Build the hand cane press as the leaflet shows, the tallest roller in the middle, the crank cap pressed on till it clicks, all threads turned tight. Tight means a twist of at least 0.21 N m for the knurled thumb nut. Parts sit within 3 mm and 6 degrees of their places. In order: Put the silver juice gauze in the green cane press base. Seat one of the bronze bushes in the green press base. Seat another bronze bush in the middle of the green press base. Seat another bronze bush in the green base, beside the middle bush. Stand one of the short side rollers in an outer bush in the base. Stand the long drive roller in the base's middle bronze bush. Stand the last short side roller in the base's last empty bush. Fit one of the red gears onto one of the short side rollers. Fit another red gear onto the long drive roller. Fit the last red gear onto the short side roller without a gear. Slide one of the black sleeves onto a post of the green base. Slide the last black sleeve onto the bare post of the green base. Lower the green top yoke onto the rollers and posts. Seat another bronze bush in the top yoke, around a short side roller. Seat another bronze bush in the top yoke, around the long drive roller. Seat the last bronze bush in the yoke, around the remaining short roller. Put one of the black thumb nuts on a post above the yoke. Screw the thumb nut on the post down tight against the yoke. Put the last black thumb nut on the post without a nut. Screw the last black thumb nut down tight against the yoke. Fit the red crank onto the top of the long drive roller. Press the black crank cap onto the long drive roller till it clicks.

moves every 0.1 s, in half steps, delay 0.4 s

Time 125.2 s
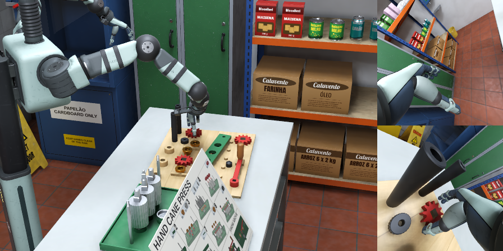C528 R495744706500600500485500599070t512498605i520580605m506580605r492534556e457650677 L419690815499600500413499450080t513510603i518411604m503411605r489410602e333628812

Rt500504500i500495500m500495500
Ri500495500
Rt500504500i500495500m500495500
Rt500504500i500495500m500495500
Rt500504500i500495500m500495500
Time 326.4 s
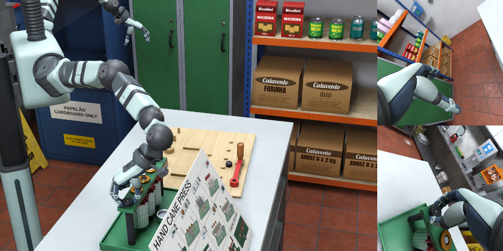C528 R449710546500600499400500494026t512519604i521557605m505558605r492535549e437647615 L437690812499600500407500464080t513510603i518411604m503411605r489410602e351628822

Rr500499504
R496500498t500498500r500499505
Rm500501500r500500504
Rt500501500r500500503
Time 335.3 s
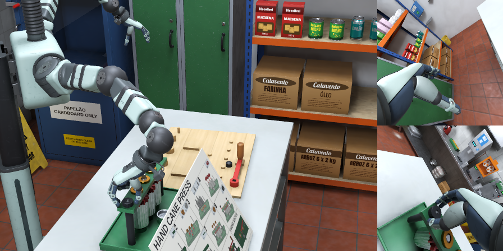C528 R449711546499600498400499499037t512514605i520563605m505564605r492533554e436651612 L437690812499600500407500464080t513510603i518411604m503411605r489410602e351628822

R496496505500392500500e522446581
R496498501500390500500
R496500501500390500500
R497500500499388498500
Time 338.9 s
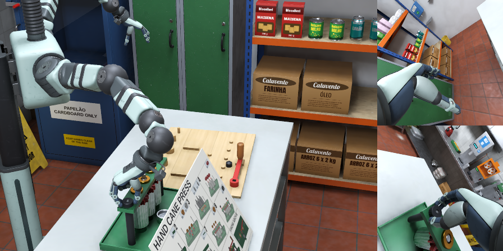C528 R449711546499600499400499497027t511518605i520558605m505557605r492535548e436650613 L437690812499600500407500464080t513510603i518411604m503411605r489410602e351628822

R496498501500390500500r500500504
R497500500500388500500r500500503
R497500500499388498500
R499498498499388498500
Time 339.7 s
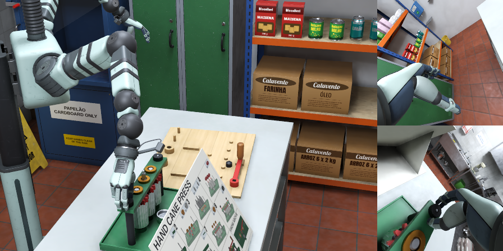C528 R449711546500600499484499401037t512514605i520564606m505564605r492534555e442632635 L437690812499600500407499464080t513510603i518411604m503411605r489410602e351628822

R498500497500388500500t500506500i500494500m500495500
R499502498500400500500
R498502501500440500500t500505500i500494500m500495500
R500500503t500502500i500498500m500499500
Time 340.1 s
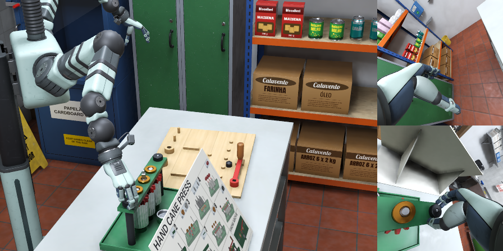C528 R449711546500600499561499421037t512514605i520564606m505564605r492534555e433629622 L436690812499600500407500464080t513510603i518411604m503411605r489410602e351628822

Rt501515496i499492498m500494498r500500499
R500498503502516499500t503529489i498485495m500488495r500500497
R498498501502556499500t504534485i498483494m500486494
R500498500500592500500t505530488i498485495m500489495
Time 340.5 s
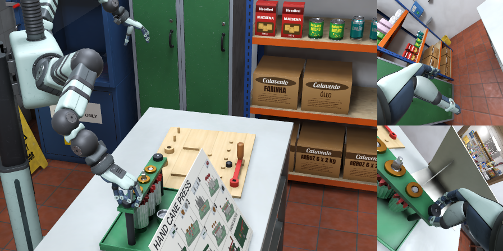C528 R449711546500600499597500475027t513519605i520559606m505559605r492534555e420635605 L436690812499600500407500464080t513510603i518411604m503411605r489410602e351628822

R498498501500608500500t505528489i498485495m499488496r500500498
R498498501500612500500t505525491i498487496m499490497r500500498e569486599
R498498501500614500500t505521493i499489497m499492497r500500498
R497498500498614501500t505516495i499491498m500494498r500500498
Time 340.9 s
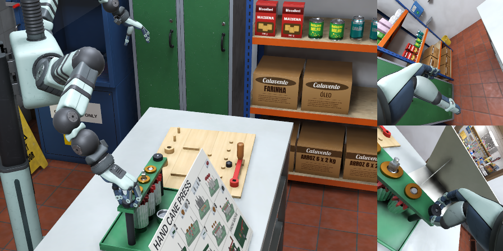C528 R449711546501600500591500459021t511522604i520557605m505556604r492534553e423633609 L436690812499600500407500464080t513510603i518411604m503411605r489410602e351628822

R497498500498614501500t505512497i499493499m500496499r500500498
R498498497497614500500t504509498i499494499m500497499r500500498
R498498497497616500500t503509498m500498499r500501498
R498498497499616498500t503508499i499496499
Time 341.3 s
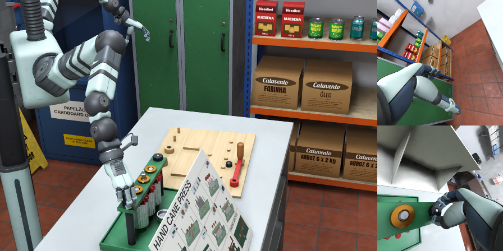C528 R449711546501600500535500406022t511522604i520557605m505556605r492534551e437629628 L437690812499600500407499464080t513510603i518411604m503411605r489410602e351628822

R498498497500614500500
R496498498500612500500t503506499i499497499m500499500
R497498500498606501500t501502500i500499500m500499500
R497498500497598500500t501500500i501501500m500501500
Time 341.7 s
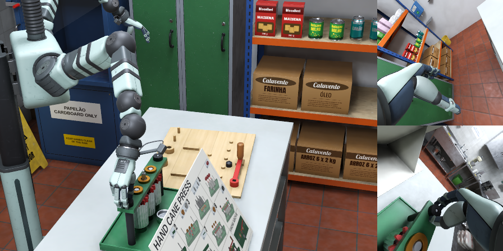C528 R449711546500600499455499411023t512520604i520557606m505556605r492534549e442633633 L436690813499600500407500464080t513510603i518411604m503411605r489410602e351628822

R496496498499566498500t501500500
Rt501500500i500501500m500501500
R494498502500508500500t501500499i500502500m500501500
R496496505500502500500t500497499i500505500m500504500
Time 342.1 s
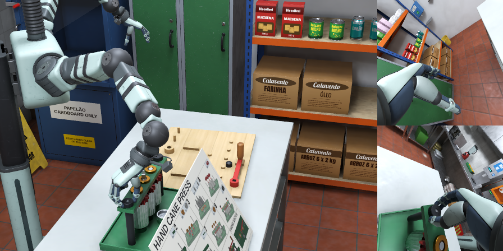C528 R449711546500600499405499470024t511520605i520557606m505556605r492535548e439643619 L436690812499600500407500464080t513510603i518411604m503411605r489410602e350628822

Rt501495499i500507500m500506500r500499503
Ri499505500r500499505
Rt501498500
Rt500501500r500500505
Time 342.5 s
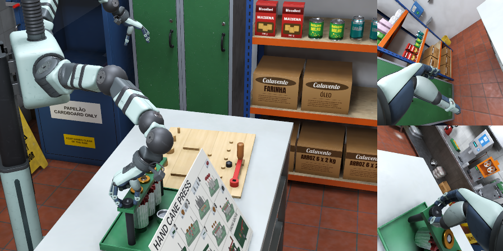C528 R449711546500600498400500499028t512518605i521558606m505558605r492535548e436650612 L437690812499600500407500464080t513510603i518411604m503411605r489410602e351628822

hold
R498498501500484500500
R500500503500448500500
R500498503500416500500
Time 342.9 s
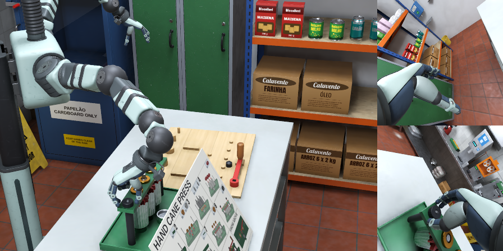C528 R449711546500600499400500499038t512513604i520564606m505563605r492534552e436651612 L437690812499600500407499464080t513510603i518411604m503411605r489410602e351628822

R498496504498400501500
R495496504497392500500e523448583
R496498501499390498500
R496500501502390499500
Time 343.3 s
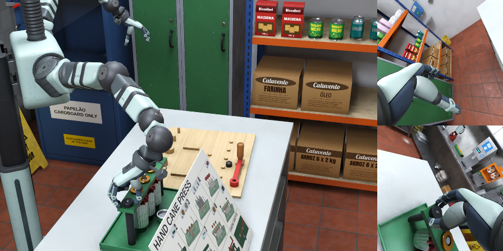C528 R449711546500600499402499482036t512515604i520564606m505564605r492534555e438646616 L437690812499600500407500464080t513510603i518411604m503411605r489410602e351628822

R497500500500388500500
R499498498499388498500
R499498498499388498500e474484467
R497498500499388498500
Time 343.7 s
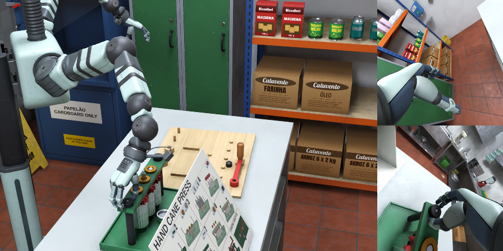C528 R449711546500600498442499418036t512515604i520564606m505564605r492534555e442634632 L437690812499600500407499464080t513510603i518411604m503411605r489410602e351628822

R499498498500388500500
R498500497500388500500t500501501i500497500m500499501
R498500497499388498500t500505501i500494500m500496501
R499500498499394498500t500505500
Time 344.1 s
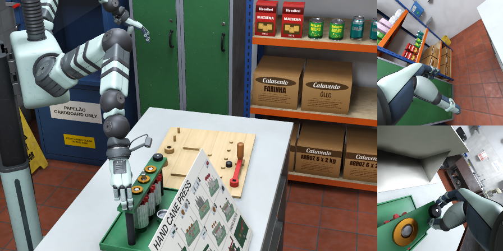C528 R449711546500600499521499402036t512515604i520564606m505564605r492534555e439629631 L437690812499600500407499464080t513510603i518411604m503411605r489410602e351628822

R500502500500432500500t500506500i500494500m500494500
Rt500502499i500498499m500498499
Rt501513497i500493498m500494498r500500499
R500496503500508500500t503528490i499486496m500488495r500500498
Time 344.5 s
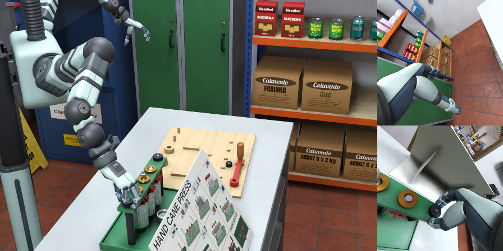C528 R449711546501600499585499448034t512516605i520562606m505563606r492534555e426631613 L436690812499600500407500464080t513510603i518411604m503411605r489410602e351628822

R498496501502546499500t505538482i498480493m499483492
R500498500502586499500i497481493m499485493r500500498
R498498501500606500500t506534485i497482494m499486494r500500498
R500498503498612501500t506530488i497485495m500489496r500500498
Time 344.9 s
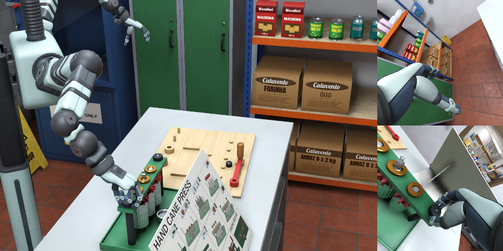C528 R449711546500600499597500475025t512520604i520558605m505558605r492534555e420636605 L437690812499600500407500464080t513510603i518411604m503411605r489410602e351628822

R500498500500614500500t506524491i498487496m501491497r500500498
R497498500500614500500t506519494i498490497m501494498r500500498e553510578
R497498500500614500500t507514497i498493499m501496499r500500498
R499498498498616501500t506510498i498494499m501498500r500500498
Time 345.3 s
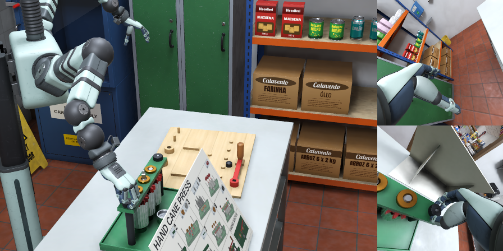C528 R449711546501600500572499431020t510522604i520556605m504555604r492534553e430630618 L436690812500600500407500464080t513510603i518411604m503411605r489410602e351628822

R499498498497616500500t505508499i499495499m500499500r500500498
R498498497497614500500t504506499i499496499r500501499
R498498497500614500500t504506499m500500499
R498498497500614500500i499497499
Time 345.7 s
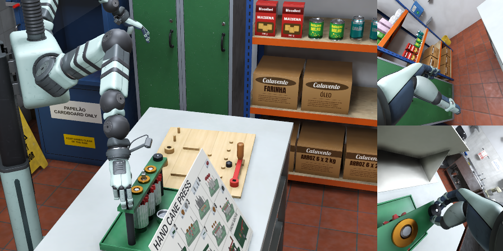C528 R449711546501600500499500400022t511522604i520557605m505556604r492534550e440630633 L437690812499600500407500464080t513510603i518411604m503411605r489410602e351628822

R496498498498608501500t504509498i499496499m500499500r500501501
R497498500497600500500t505513497i499495498m500496499r500501500
R496498501500574500500t505518495i499493498m500493498
R494496502500536500500t504519495i499491498m500492497r500501499
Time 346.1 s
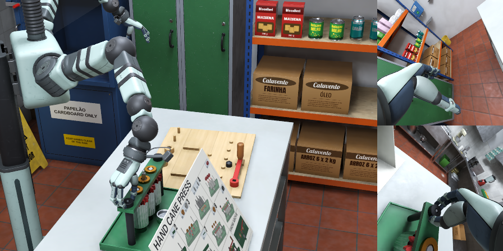C528 R449711546500600499426500433024t512520605i520557606m505556605r492535549e441636628 L437690813499600500407499464080t513510603i518411604m503411605r489410602e351628822

Rt505521494i499491498m500491497r500500498
Rm500491497
Rt506519494m500492497
Rt503509498i499496499m500496499
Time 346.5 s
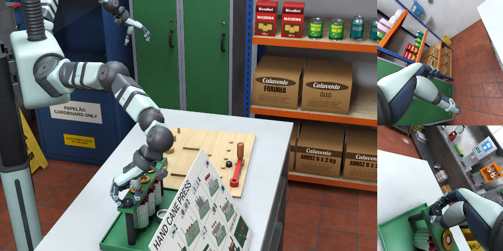C528 R449711546500600499400499494023t512521604i520556605m505557605r492536549e437650613 L437690812499600500407500464080t513510603i518411604m503411605r489410602e350628822

Rt499500500i499500500m499500500r500500501
Rt500499500i500501500m500501500
R497498502500498500500
R498498501500476500500t501500500i500502500m500502500
R498498501500444500500t501500500i500502500m500502500
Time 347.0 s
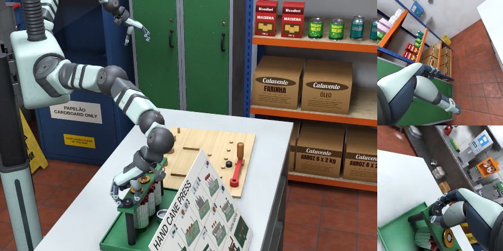C528 R449711546499600498400499498023t511520604i520555605m506557605r492536547e436651612 L437690812499600500407499464080t513510603i518411604m503411605r489410602e350628822

R500498503500422500500t501496500i500506500m500506500r500500501
R498496504500414500500t501495499i500506500r500499504
R497498502500412500500m500503500r500499505e520456568
R496498501499412498500t501502500i499500500r500498506
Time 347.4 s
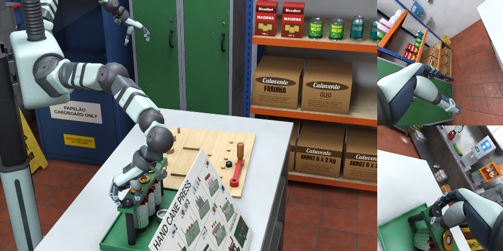C528 R449711546499600498401499486027t511518605i520557605m505559605r492536548e437649614 L437690812499600500407500464080t513510603i518411604m503411605r489410602e351628822

R497498500499436498500t501506500i500495500m500496500
R497498500499472498500i500495500m500495500
R498500497t500505500i500495500r500500501
Rt500499500i500495500m500495500
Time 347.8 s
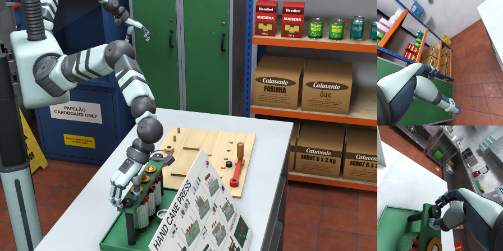C528 R449711546500600499429499430037t512514604i520563605m505563605r492535552e441637628 L437690812499600500407499464080t513510603i518411604m503411605r489410602e351628822

R497498500500502500500i500495500m500495500
R497498500i500497500
R497498500500502500500i500500499m500495500
R498498501t501508499i499496499m500498499
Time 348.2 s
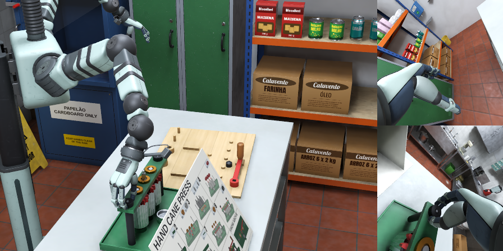C528 R449711546500600498445499417027t512518604i520557605m505559605r492533555e442634632 L437690812499600500407500464080t513510603i518411604m503411605r489410602e351628822

R500498503500510500500t502521495i499490497m500493497r500500498
R498498501500524500500t503525493i498488497m499491496
R497498500500534500500t503522493i498488496r500500497
R497498500500538500500t504522493i498487496m499488495
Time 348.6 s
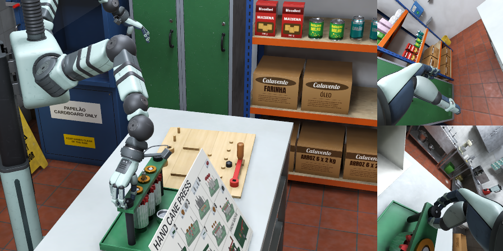C528 R449711546500600498444499417026t512516604i520555605m505555605r492534555e442634632 L436690812499600500407500464080t513510603i518411604m503411605r489410602e351628822

R496498501500538500500t506525492i498486495m500487494r500500498
R494498502500538500500t507528490i498485495m500485493r500500498
R495498504500538500500t509532488i497485494m499484492r500500498
R497498502500538500500r500500498
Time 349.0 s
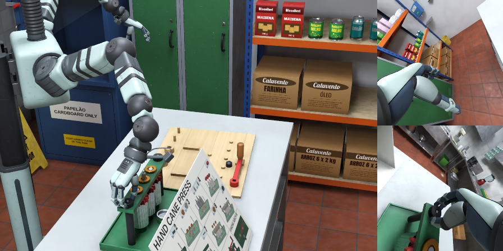C528 R449711546500600498430499429022t509519604i520554605m505555605r492534553e442636630 L437690812499600500407499464080t513510603i518411604m503411605r489410602e351628822

R497498502499538498500t511532488r500500498
R495496504500538497500r500501498
R495496504502536499500
R497496502500536500500
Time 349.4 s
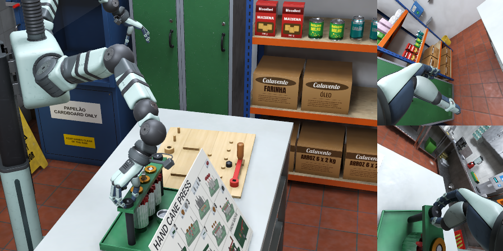C528 R449711546499600498413499451021t508520604i521552605m506555605r492534550e441639625 L437690812499600500407500464080t513510603i518411604m503411605r489410602e351628822

R495496504500538500500t513531487i497485494m500484493r500501499
R495496504500538500500
R497496502500528500500
R497496502500514500500t514531487m498483492r499501499
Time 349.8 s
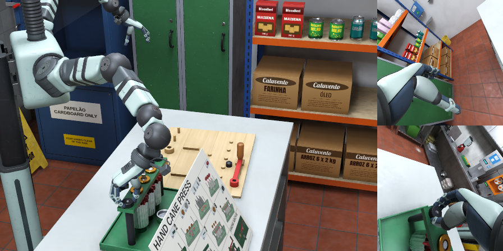C528 R449711546500600498403500476021t507520604i521552605m505555605r492535548e438643619 L437690812499600500407500464080t513510603i518411604m503411605r489410602e351628822

hold
Rt515531487
Rt515529488
Rt508515497i498493498m501492497
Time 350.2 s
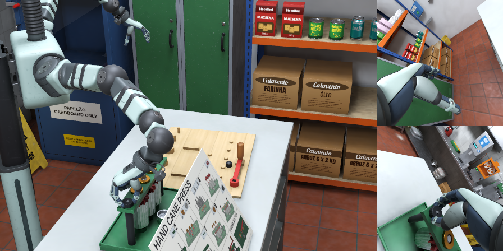C528 R449711546499600498400499498020t507521604i521552605m506556605r492535548e436650613 L437690812499600500407500464080t513510603i518411604m503411605r489410602e350628822

Rt499500500i500499500m501500500
Rt499500500i500501500m501501500
R498498504500500500500t500500499m500501500
R498498504500478500500t501500500i500501500m500501500
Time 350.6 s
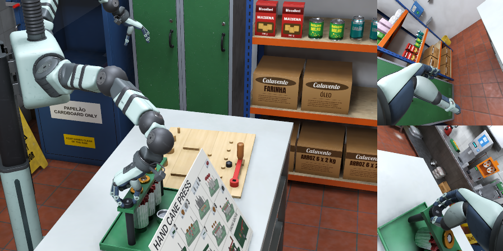C528 R449711546499600498400499498020t508521604i521552605m503555605r491536547e436651612 L437690812499600500407500464080t513510603i518411604m503411605r489410602e350628822

R500498503500444500500t501499500i500501500m500501500
R500496503499420498500t501496500i500506500m500505500r500499501
R498496504499412498500t503494500i499511499m501509499r500499504
R497498502500412500500t504496500i498511499r501498505e518456567
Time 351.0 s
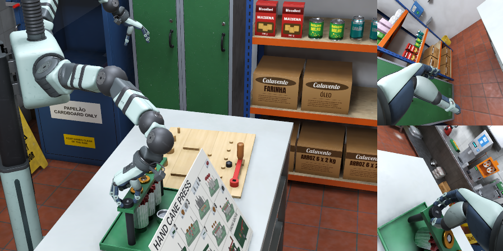C528 R449711546499600498400499496024t507519604i522554605m504557605r491536547e436651612 L437690812499600500407500464080t513510603i518411604m503411605r489410602e351628822

R497500500500414500500t505501501i498503500m502500500r501499507
R497500500500436500500t503506501i499496501
R496498498499470498500i499496501r500500504
Rt500506500i500495500m500495500
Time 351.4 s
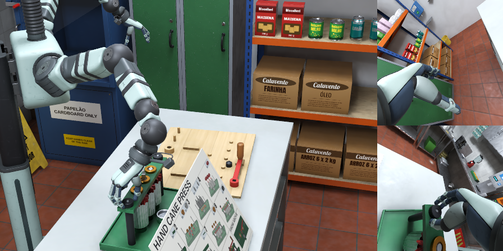C528 R449711546500600498418499442035t509514604i522561605m504563605r491535549e440639624 L437690812499600500407499464080t513510603i518411604m503411605r489410602e351628822

R499498498500502500500t500501500i500494500m500495500
Rm500495500
Ri500495500m500495500
R497498500499502498500i500496500m500495500
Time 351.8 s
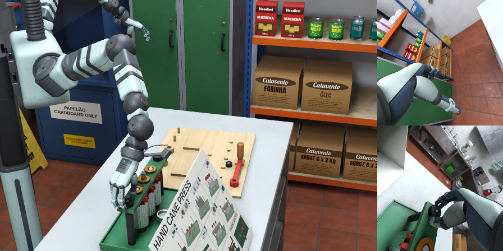C528 R449711546500600499445499416031t512518605i520561606m506562605r492534555e442634632 L436690812499600500407500464080t513510603i518411604m503411605r489410602e351628822

Rt501503499i500498499m500499499
R498498501500512500500t502517496i499493498m500495498r500500498
R498498501500526500500t503529491i498488496m499490495
R497498500500534500500t504534486i497484494m499485493r500500497
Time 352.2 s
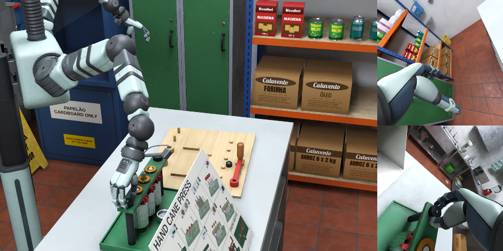C528 R449711546500600499444499417026t512517605i520556606m506556606r492534556e442634632 L437690812499600500407500464080t513510603i518411604m503411605r489410602e351628822

R496498501500536500500t504528490i498486495m499487494
R494498502500538500500t505523493i498489497m499488496r500500498
R494496502500538500500t507526491i498487496m499486494r500500498
R494496502500538500500t509529489i497486495m499485493r500500498
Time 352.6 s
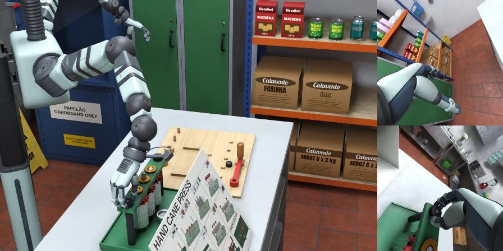C528 R449711546500600498434499425022t511520604i520554605m505556605r492534554e442635631 L437690812499600500407499464080t513510603i518411604m503411605r489410602e351628822

R494496502500538500500t511532487i497485494m500484492r500500498
R494496502500538500500t513532487r500500498
R492496503502538499500r500500498
R494496505502538499500t517532487r500501498
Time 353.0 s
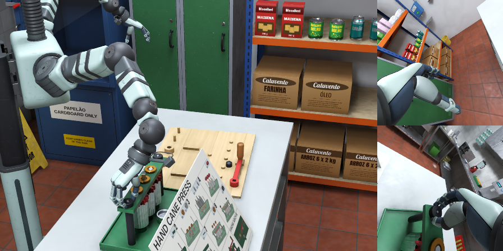C528 R449711546500600498416499445021t506521604i521553605m505556605r492534552e441638626 L437690812499600500407499464080t513510603i518411604m503411605r489410602e351628822

R494496505500538500500
R495496504500538500500
R495496504500538500500t519532486m498483492r500501499
R494496505500530500500
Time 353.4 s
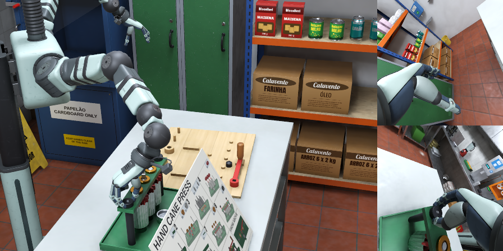C528 R449711545500600499405499469019t503522603i522551605m507556605r492534549e439642620 L437690812499600500407499464080t513510603i518411604m503411605r489410602e350628822

Rt521532486m497482491r500501499
hold
Rt523532485i496486494
Rt521532486m500483492
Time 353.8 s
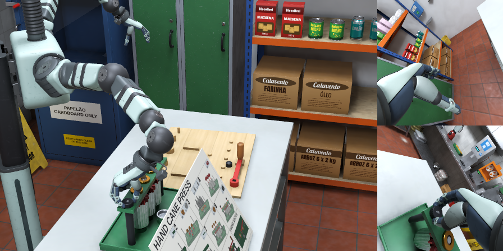C528 R449711545499600498400499495019t503522603i522551605m507556605r492536548e437649614 L437690812499600500407500464080t513510603i518411604m503411605r489410602e350628822

Rt512516497i497494498m501492497
Rt498500500i499500500m501500500
Ri499500500m500501500
R495496504t500500499i500501500
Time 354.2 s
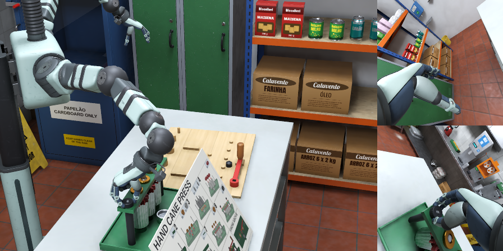C528 R449711546499600498400499498019t504522603i522551605m503556605r492536547e436651612 L437690812499600500407499464080t513510603i518411604m503411605r489410602e350628822

Rt501500500m500501500
Rt501500499i500501499m500502500
Rt502495500i500505499m500505500r500500501
Rt506493500i499511499m500509500r500499504
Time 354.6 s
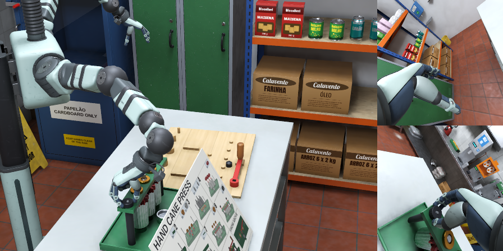C528 R449711546499600498400499498023t502519604i522553605m505557605r492536547e436651612 L437690812499600500407500464080t513510603i518411604m503411605r489410602e350628822

Rt508493501i498512500
Rt507497501i498508501m500504500r500499504
Rt504500501i498503501r500499504
Ri499500501m500499501r500499504
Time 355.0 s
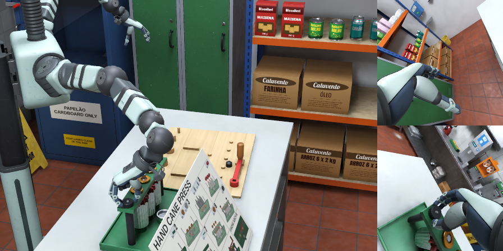C528 R449711546499600498400499499028t504517603i522556604m505560605r492536548e436651612 L437690812499600500407499464080t513510603i518411604m503411605r489410602e351628822

R497470500t501501500m500499500r500499503
R498430501t501501500
R509412515499490498500t501504500i500496500m501497500
R524420534499474498500t501505500i500495500m501495500
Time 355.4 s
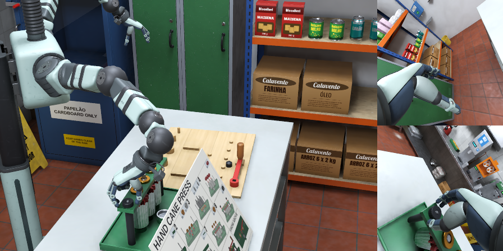C528 R449711546499600498400499499041t511513604i520566605m505566605r492535553e436651612 L437690812499600500407500464080t513510603i518411604m503411605r489410602e351628822

R543454555500454500500t501502500i500498500m500498500
R559494570501440502500t501509499i500495499m500496499
R567522577501434502500t500501500i500499500m500498500
R568534579500432500500t500505499i500496499m500497499
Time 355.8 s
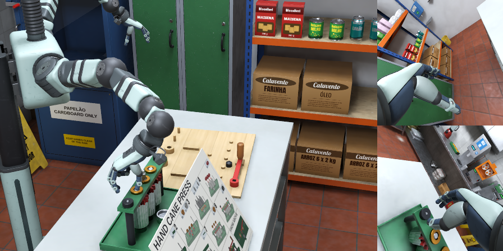C528 R450698547500600498400500493037t512515604i520564606m505564605r492534555e436645615 L436690812499600500407500464080t513510603i518411604m503411605r489410602e351628822

R567536577502430499500t501513497i499493499m500492498r500500498e523484596
R565534578502430499500t500498500i500501500m500501500r500500501
R565534578500432500500i500503501m500502501r500500501
R568534579500432500500
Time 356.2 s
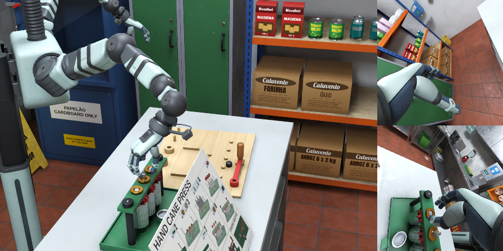C528 R464697562500600499413499451027t513520604i520560605m505560605r492534555e442634633 L437690812499600500407499464080t513510603i518411604m503411605r489410602e351628822

R568536579500432500500
R567536577502432499500
R567536577502432499500
R569536576500432500500
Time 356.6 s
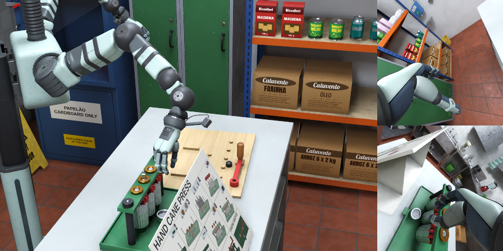C528 R478705579500600499448499415026t513521604i520559605m505559605r492534555e446631653 L436690812499600500407500464080t513510603i518411604m503411605r489410602e351628822

R569536576500432500500
R570536577502430499500e506528538
R567534577500430500500
R566534576500432500500
